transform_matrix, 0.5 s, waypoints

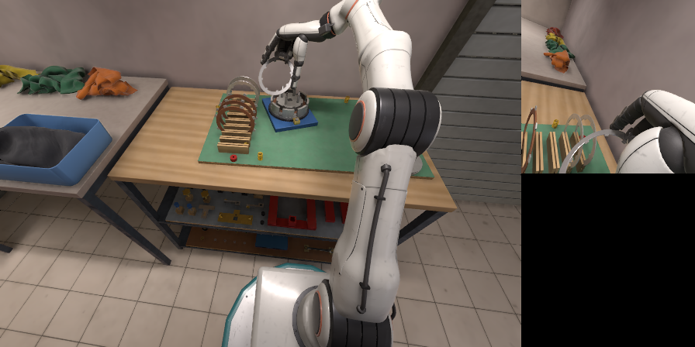R 766 167 959, 2 32 -95, 59 76 27, 89, tips 21 -9 177, 22 140 179, 9 63 90, -14 61 80, -31 59 72. Base. Head 5 52. Camera 17 163 1313, 62 6 -78, 9 -100 0
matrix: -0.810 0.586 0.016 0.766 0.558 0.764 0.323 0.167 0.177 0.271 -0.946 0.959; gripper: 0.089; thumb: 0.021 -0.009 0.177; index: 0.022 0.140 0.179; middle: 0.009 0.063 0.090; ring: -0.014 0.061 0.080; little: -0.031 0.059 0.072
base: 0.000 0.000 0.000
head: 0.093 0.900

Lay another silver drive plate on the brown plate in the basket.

matrix: -0.607 0.782 -0.143 0.774 0.635 0.585 0.503 0.141 0.477 0.215 -0.852 0.944; gripper: 0.075; thumb: 0.021 0.006 0.180; index: 0.021 0.125 0.181; middle: 0.009 0.064 0.089; ring: -0.014 0.061 0.079; little: -0.030 0.059 0.072
